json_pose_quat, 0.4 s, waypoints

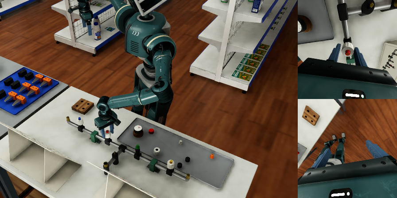R 300 -296 1226, 0 0 -100, 0 -100 0, 110. L 422 354 951, 0 0 -100, 98 20 0, 42. Base. Camera 721 1441 2127, -34 -68 -65, -90 44 1
{"right": {"position": [0.300, -0.296, 1.226], "rotation": [0.001, 1.000, 0.000, -0.002], "gripper": 0.110}, "left": {"position": [0.422, 0.354, 0.951], "rotation": [0.000, -0.633, -0.774, 0.002], "gripper": 0.042}, "base": [0.000, 0.000, 0.000]}

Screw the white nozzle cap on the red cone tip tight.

{"left": {"rotation": [0.000, -0.236, -0.972, 0.002]}}
